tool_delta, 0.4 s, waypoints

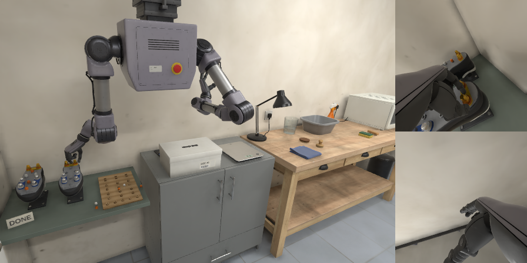R 104 149 1405, 64 -68 35, -73 -41 55, 96, tips 15 -12 123, 26 105 124, 5 106 125, -16 106 122, -40 102 103. L -681 624 1157, 1 100 1, 86 -1 52, 12, tips 15 -28 124, 22 -65 126, 5 -43 74, -11 -40 66, -27 -38 60. Base. Camera 813, 1 34 94, 100 -3 0

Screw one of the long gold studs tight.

R500500500t500500500 L501502499501500400500t500500500i500500500m500500500r500500500l500500499 B500500500
